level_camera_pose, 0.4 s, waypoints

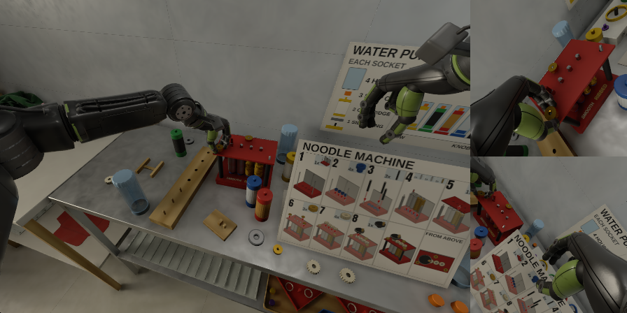R 267 224 312, 0 100 0, -16 0 99, 34, tips 15 22 125, 24 72 126, 7 71 125, -10 40 66, -22 39 59. L -51 416 484, 1 100 0, -62 1 -79, 18, tips 16 -30 124, 24 -63 126, 7 -63 125, -10 -42 56, -22 -42 51. Base. Head 1 43. Camera 1405, 0 69 73, 100 0 0
R567556328500600500484500599034t500500500i500500500m500500500r500500500l500500500 L487604371501600500438501421018t500500500i500500500m500500500r500500500l500500500 B500500500 E500500

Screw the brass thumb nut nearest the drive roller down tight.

Rt500499500r500500501l501499500 L487604371501600500450500413004t500499500i500501499
